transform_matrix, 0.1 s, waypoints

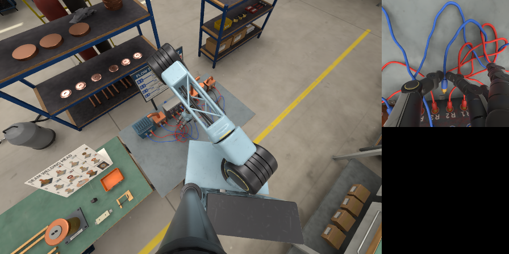R 505 284 86, -4 6 -100, -64 76 7, 1, tips 0 -15 177, 30 101 174, 0 10 179, -30 100 174. Base. Head 5 68. Camera -2 209 1175, 38 4 -92, 10 -100 0
matrix: -0.765 -0.642 -0.044 0.505 -0.644 0.763 0.058 0.284 -0.004 0.073 -0.997 0.086; gripper: 0.001; thumb: 0.000 -0.015 0.177; index: 0.030 0.101 0.174; middle: 0.000 0.010 0.179; ring: -0.030 0.100 0.174
base: 0.000 0.000 0.000
head: 0.095 1.179

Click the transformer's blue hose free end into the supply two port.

matrix: -0.765 -0.642 -0.044 0.506 -0.644 0.763 0.059 0.283 -0.004 0.073 -0.997 0.086; gripper: 0.000; thumb: 0.000 0.009 0.165; index: 0.030 0.098 0.175; middle: 0.000 -0.026 0.159; ring: -0.030 0.095 0.176
base: 0.000 0.000 -0.001
head: 0.093 1.178
